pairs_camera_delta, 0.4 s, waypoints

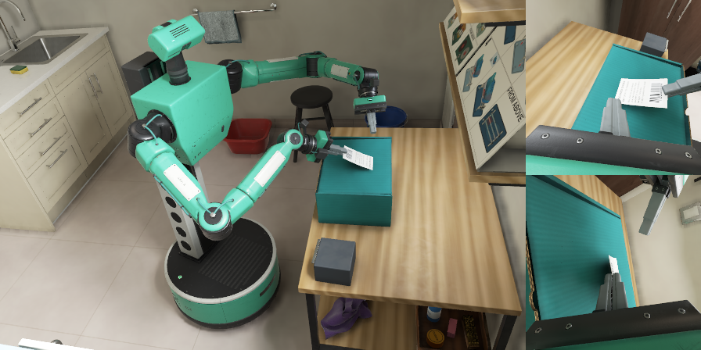R 282 -83 1566, 92 16 36, 37 -66 -65, 0. L 395 -162 1587, 7 96 -26, -99 10 12, 0. Base. Camera 1116, -13 -78 -61

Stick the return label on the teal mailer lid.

R: position x=-2 y=+16 z=+15 rotation rx=+1.5 ry=-5.4 rz=+5.8 grip=+1 | L: position x=+0 y=+0 z=+0
